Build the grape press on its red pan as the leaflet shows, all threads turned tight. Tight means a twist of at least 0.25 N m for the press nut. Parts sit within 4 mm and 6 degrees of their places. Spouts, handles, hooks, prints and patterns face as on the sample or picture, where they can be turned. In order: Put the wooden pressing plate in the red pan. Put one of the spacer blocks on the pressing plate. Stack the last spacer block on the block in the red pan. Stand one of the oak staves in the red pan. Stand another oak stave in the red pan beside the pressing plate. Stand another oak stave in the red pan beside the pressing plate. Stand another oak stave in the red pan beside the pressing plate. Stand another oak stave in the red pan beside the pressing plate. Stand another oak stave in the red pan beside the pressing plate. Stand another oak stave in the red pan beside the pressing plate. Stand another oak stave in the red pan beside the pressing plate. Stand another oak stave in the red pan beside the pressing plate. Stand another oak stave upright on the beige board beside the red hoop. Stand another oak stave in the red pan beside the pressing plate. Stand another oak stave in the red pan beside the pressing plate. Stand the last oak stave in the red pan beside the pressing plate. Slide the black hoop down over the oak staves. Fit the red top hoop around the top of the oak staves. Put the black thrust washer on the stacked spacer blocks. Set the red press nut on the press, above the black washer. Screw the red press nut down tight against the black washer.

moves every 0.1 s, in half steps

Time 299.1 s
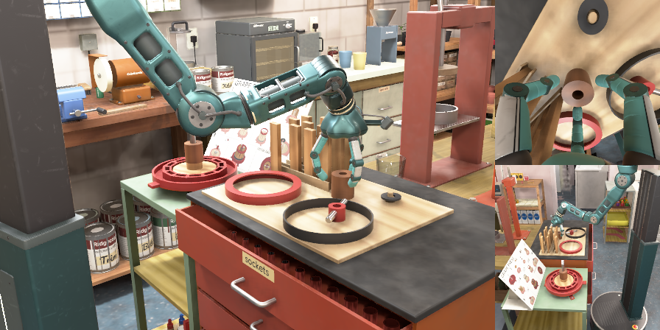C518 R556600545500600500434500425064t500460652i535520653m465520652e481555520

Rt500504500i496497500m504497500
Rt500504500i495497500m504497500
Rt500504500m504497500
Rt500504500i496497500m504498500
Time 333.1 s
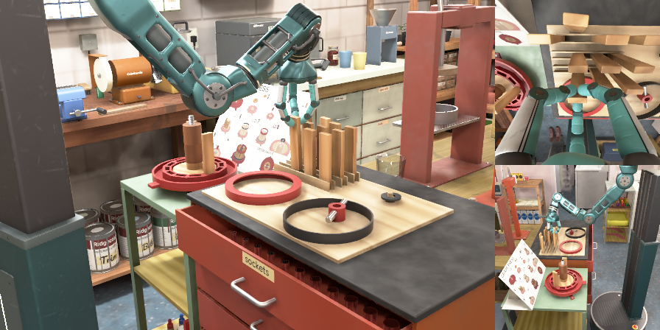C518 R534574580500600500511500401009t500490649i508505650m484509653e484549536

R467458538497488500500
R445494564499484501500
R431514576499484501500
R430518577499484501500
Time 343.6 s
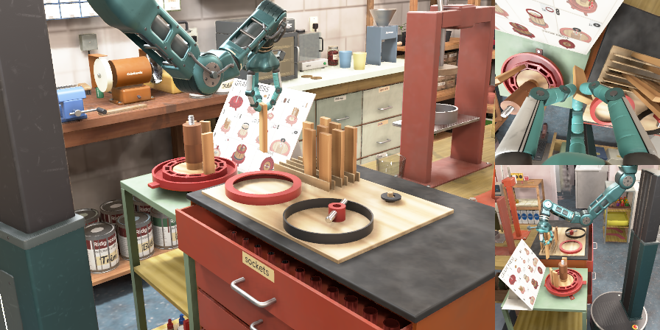C518 R511576618500600500533500406009t500489651i511507652m488507651e476543556

R404528549500524500500
R406528548500522500500t500509496i483492490m516492491
R408528548500522500500i483492490m516492491
R425528539501518499500i483492490m516492491
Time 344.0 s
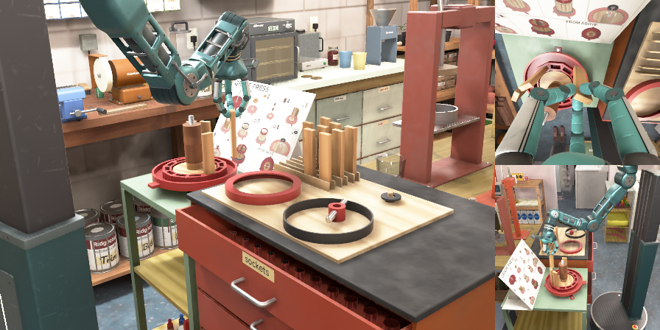C518 R491582628500600499516499401009t500489651i511507652m488507651e463549558

R452528525501512499500i483492491m516492491
R477522510501506501500i483492491m516492491
R493510504i483492490m516492491
Ri483492490m516492491
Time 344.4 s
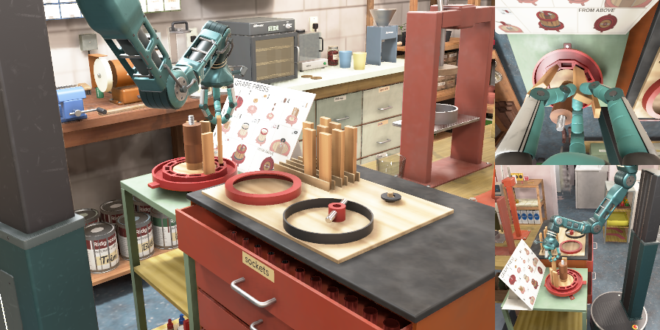C518 R484586632500600500510500401009t500489651i511507652m488507651e459550558

R500500500500500500500i483492490m516493491
Ri483492490m516493491
Ri483492490m516493491
R500498500i483492490m516493491
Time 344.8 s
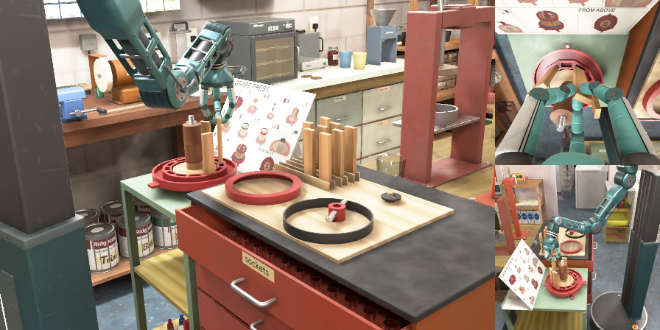C518 R484586632500600500510500401009t500489651i511507652m488507651e459550558

Ri483492490m517493491
Rt500508496i483493490m517493491
Ri483493490m517493491
Ri483493490m517493491
R500502500499500499500i483493490m517493491
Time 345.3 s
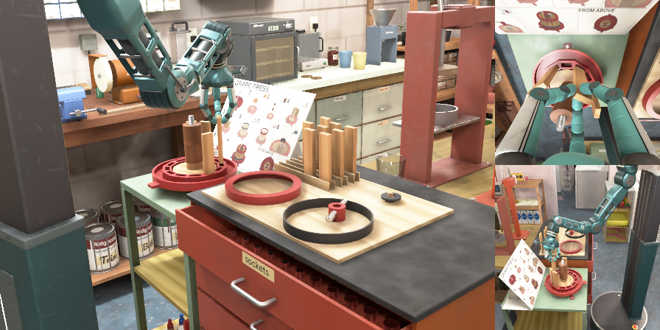C518 R484586632500600500510500401009t500489651i511507652m488507652e459550558

R500506503494500497500i482493490m517493491
R498508504494498497500i482493490m517493491
R500510503496498498500i482493490m517493490
R501512501i482493490m517493490
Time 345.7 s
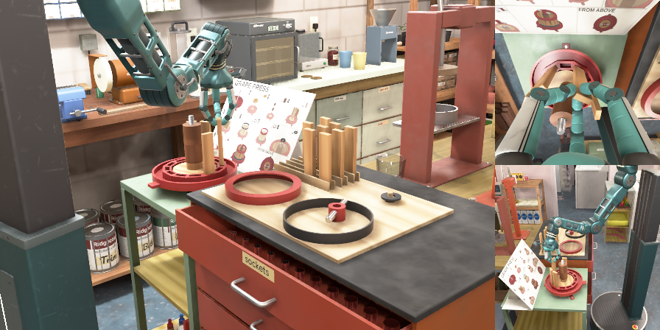C518 R484588632502600497511496401009t500489651i511506652m488507652e459549560

R500510500499500499500i482493490m517493490
R500510500i482493490m517493491
R500510500i482493489m517493490
R500510500i482493489m517494490
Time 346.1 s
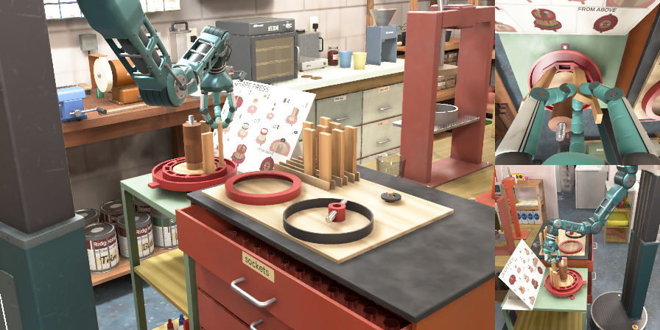C518 R484590633502600496511496401009t500489651i511506652m488507652e458549560

R499512499i482493489m517494490
R500512500i482493490m517494490
R500510500i482493490m517494491
R501508499i482493490m517494491
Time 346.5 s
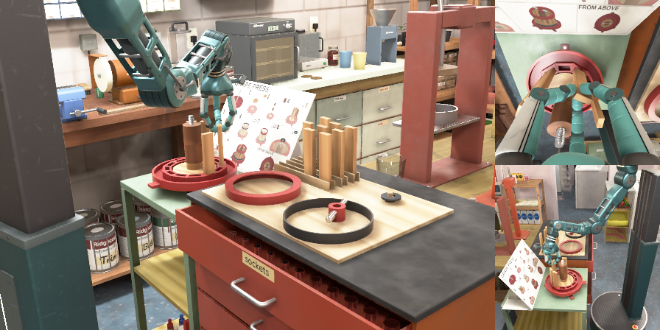C518 R484593633502600496511496401009t500489651i511506652m488507651e458550559

Ri482493489m517494490
R500500500i482493489m517494490
Ri482494489m517494490
Ri482494489m517494490
R500500500t500504498i491497495m509497495
R500502500t500499500i500500501m500500501
Ri501500500m499500500
